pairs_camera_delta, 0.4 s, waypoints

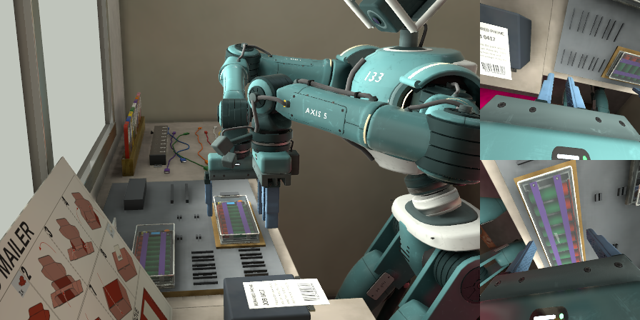R -10 105 1215, 0 96 27, -99 3 -10, 98. L 51 97 952, 0 96 27, -11 -27 96, 24. Base. Camera 485, 0 -96 -27

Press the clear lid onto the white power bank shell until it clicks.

R: position x=+0 y=-74 z=+41 rotation rx=+0.4 ry=-0.1 rz=+0.2 | L: position x=+1 y=-1 z=+0 rotation rx=-0.1 ry=-0.1 rz=+0.2 | base forward=+0 left=+0 turn_left=+0.0
